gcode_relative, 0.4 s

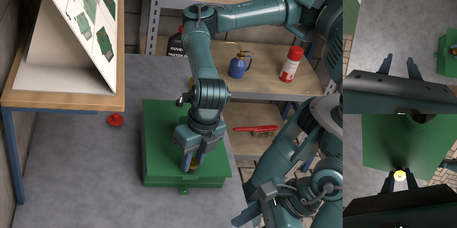R 496 -84 118, 0 0 -100, -100 0 0, 29. L 540 131 153, 45 -29 -85, -53 -85 0, 40. Base. Camera 974 374 819, -49 -58 -65, -83 55 14

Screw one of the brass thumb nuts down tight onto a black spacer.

T1 G91 G1 X0.0 Y0.0 Z0.0 A0.0 B0.0 C-0.3 S45.2
